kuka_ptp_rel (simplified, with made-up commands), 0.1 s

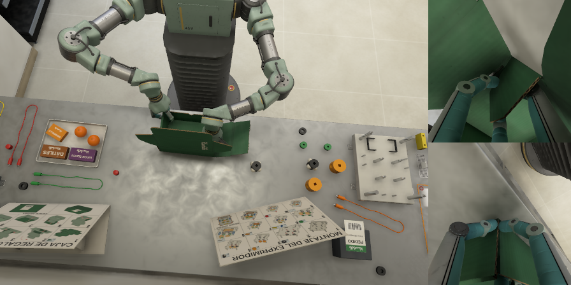R joints 106 36 -119 122 99 -66 -4, 450 -126 23, 17 16 -97, -34 94 9, 9, tips 0 -13 143, 7 3 140, -11 13 145. L joints 87 23 -92 88 109 -99 -93, 570 88 20, 16 -1 -99, 97 -17 16, 0, tips 0 6 146, 9 -4 144, -5 -2 145. Torso joints 330. Base. Camera 912 102 1149, -30 0 -95, -7 100 2

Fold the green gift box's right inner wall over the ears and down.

R: GRIP(0.0)
L: GRIP(26.0)
